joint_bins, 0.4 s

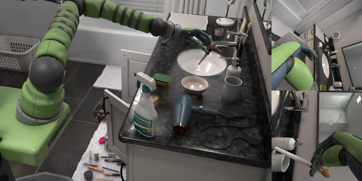R joints -19 78 -100 106 -14 -13 26, 513 -775 1103, -32 -82 -48, 85 -47 24, 10, tips 15 28 147, 24 52 144, 6 53 144. L joints -6 23 -5 110 81 45 -26, 621 31 1233, -16 -98 -13, -93 11 36, 118, tips 15 27 141, 23 -110 144, 6 -110 144. Torso joints 534. Camera -665 -726 1678, 79 19 -58, 24 -97 1

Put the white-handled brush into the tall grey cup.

180 150 112 112 152 56 108 0 128 128 128 128 128 128 128 128 128 128 128 128 128 128 128 128 255 128 128 128 128 128 128 128 128 128 128
